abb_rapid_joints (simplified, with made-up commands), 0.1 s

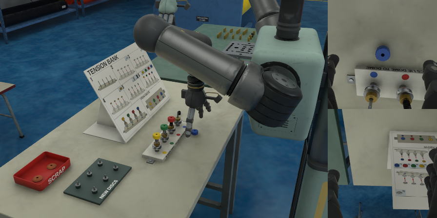R joints -26 147 27 84 -82 50 25, 528 -400 304, 0 0 -100, 0 100 0, 126, tips 0 -75 145, 23 74 147, 0 74 147, -23 74 147. L joints 112 -4 -104 116 -65 13 113, 330 -90 49, -1 -3 -100, 11 99 -3, 126, tips 0 73 146, 23 -102 129, 0 -73 147, -23 -101 131. Torso joints 670. Base. Camera 89 1028 701, 27 -84 -46, -95 -30 -1
T_ROB_R: MoveAbsJ [-26.1,146.5,27.1,84.0,-82.1,49.6,24.8], v10, fine, tool0;
T_ROB_R: g_MoveTo 126.1;
T_ROB_R: Set_thumb [0.0,-75.3,145.1];
T_ROB_R: Set_index [23.0,73.6,146.7];
T_ROB_R: Set_middle [0.0,73.6,146.7];
T_ROB_R: Set_ring [-23.0,73.6,146.7];
T_ROB_L: MoveAbsJ [112.2,-4.0,-103.5,115.5,-65.4,12.9,113.5], v10, fine, tool0;
T_ROB_L: g_MoveTo 126.1;
T_ROB_L: Set_thumb [0.0,72.7,146.2];
T_ROB_L: Set_index [23.0,-102.4,129.1];
T_ROB_L: Set_middle [0.0,-72.6,147.2];
T_ROB_L: Set_ring [-23.0,-100.6,131.0];
Set_torso [670.5];
Set_base [0.0,0.0,0.0];

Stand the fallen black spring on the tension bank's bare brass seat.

T_ROB_L: MoveAbsJ [112.5,-4.2,-103.2,115.0,-65.5,13.5,113.2], v20, fine, tool0;
T_ROB_L: Set_thumb [0.0,76.2,144.8];
T_ROB_L: Set_index [23.0,-102.3,129.6];
T_ROB_L: Set_middle [0.0,-73.8,146.7];
T_ROB_L: Set_ring [-23.0,-103.8,127.8];
Set_base [0.1,-0.1,0.0];
